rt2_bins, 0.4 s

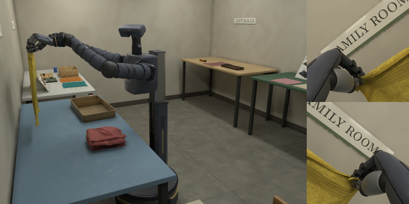R 740 -109 561, 75 8 -66, 66 6 75, 0, tips 14 38 124, 22 51 126, 3 49 126, -12 47 122, -28 48 109. L 741 128 561, 74 -8 -66, -66 7 -75, 0, tips 14 -40 124, 22 -53 126, 5 -53 126, -12 -47 122, -27 -49 109. Base. Camera 747 1815 724, -39 -87 -30, -91 42 -1

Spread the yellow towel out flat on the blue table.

0 148 163 128 128 128 128 255 128 128 128 128 128 128 128 128 128 128 128 128 128 128 128 148 163 128 128 128 128 255 128 128 128 128 128 128 128 128 128 128 128 128 128 128 128 128 128 128
